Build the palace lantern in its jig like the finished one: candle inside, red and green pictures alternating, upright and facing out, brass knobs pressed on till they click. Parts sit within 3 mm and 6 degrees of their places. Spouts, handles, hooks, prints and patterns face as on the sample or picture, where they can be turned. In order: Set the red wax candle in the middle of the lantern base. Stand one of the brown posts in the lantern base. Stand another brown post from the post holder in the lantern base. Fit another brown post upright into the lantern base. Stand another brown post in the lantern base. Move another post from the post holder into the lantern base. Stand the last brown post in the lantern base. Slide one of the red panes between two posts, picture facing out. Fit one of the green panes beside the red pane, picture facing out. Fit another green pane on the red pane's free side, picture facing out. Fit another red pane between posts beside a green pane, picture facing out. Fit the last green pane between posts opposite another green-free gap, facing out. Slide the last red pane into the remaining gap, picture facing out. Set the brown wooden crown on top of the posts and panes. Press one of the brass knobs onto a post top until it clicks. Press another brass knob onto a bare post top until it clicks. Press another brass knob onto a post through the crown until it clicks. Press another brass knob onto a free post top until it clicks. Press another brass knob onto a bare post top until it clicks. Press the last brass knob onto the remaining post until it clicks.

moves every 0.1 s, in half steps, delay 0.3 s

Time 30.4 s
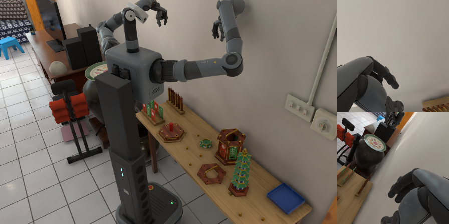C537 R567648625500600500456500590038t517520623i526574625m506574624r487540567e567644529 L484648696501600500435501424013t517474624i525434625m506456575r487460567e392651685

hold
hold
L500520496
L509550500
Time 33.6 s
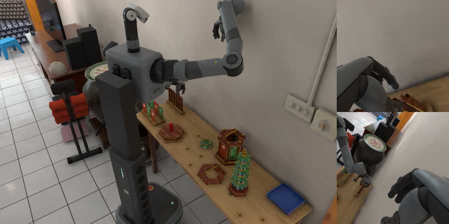C537 R568649626500600500456500590038t517520623i526574625m506574624r487540567e567644529 L513788698500600500435500424013t517474624i525434625m506456575r487460567e411710667

L500500500
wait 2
L503502503
L505508504
L504516506
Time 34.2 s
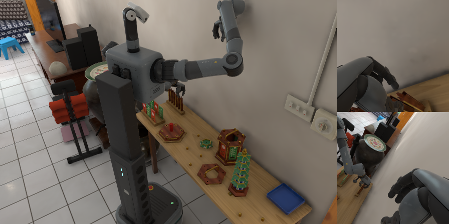C537 R568649626500600500456500590038t517520623i526574625m506574624r487540567e567644529 L512791698501600500435501424013t517474624i525434625m506456575r487460567e412711666

L502522505
L501524503
L500524500
L497520501e507502499
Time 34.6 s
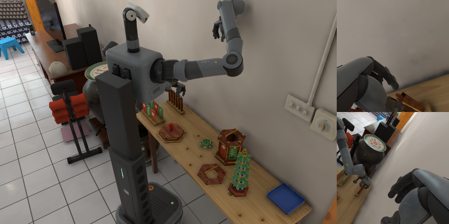C537 R568649626500600500456500590038t517520623i526574625m506574624r487540567e567644529 L513792699501600500435501424013t517474624i525434625m506456575r487460567e413712665

L500512500
L502506501
hold
L498500499
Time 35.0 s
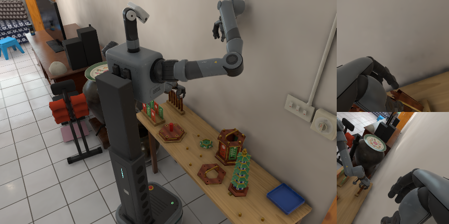C537 R568649626500600500456500590038t517520623i526574625m506574624r487540567e567644529 L513797699501600500435500424013t517474624i525434625m506456575r487460567e416713664

hold
Lt500497500i500503500
Lt500494500i500506500
hold
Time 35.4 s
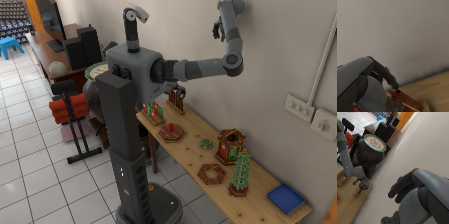C537 R568649626500600500456500590038t517520623i526574625m506574624r487540567e567644529 L514798699501600500435501424013t517474624i525434625m506456575r487460567e416713664

Lt500495500i500506500
Lt500495500i500506500
Lt500498499i500504499
L500500500t501492497i500509496m500500498r500500498
